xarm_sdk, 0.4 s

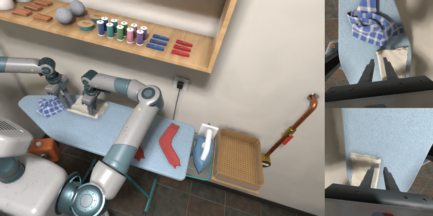R 571 48 960, 6 14 -99, -100 1 -6, 34. L 574 210 961, 4 -15 -99, 100 -1 5, 34. Base. Camera -109 -448 1844, 69 9 -72, 25 -96 11
right.set_servo_cartesian([570.8, 47.7, 960.4, -176.7, 8.4, -90.4])
right.set_gripper_position(224)
left.set_servo_cartesian([574.1, 210.2, 961.1, 177.2, 8.8, 88.9])
left.set_gripper_position(225)
base.move(0.0, 0.0, 0.0)

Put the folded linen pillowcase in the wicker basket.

right.set_servo_cartesian([574.5, 47.7, 922.5, -176.8, 8.4, -90.4])
right.set_gripper_position(244)
left.set_servo_cartesian([577.4, 211.1, 923.7, 177.3, 8.8, 88.9])
left.set_gripper_position(245)
